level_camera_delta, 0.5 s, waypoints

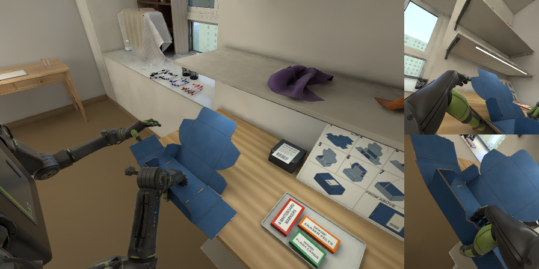R -113 631 456, 4 100 -1, 36 -1 93, 69, tips 15 5 125, 19 89 125, 3 89 125, -13 82 121, -27 85 109. L -241 558 716, 87 22 -44, -46 68 -57, 96, tips 14 14 122, 21 -105 124, 4 -106 125, -13 -106 122, -28 -104 103. Base. Camera 1518, 0 61 79, 100 -1 0

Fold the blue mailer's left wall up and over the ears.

R498512498495499502497t500500500i502498500m501497500r500500500 L555503512442521538500t501493501i500502501m500502500r500502500l500501501 B500500500
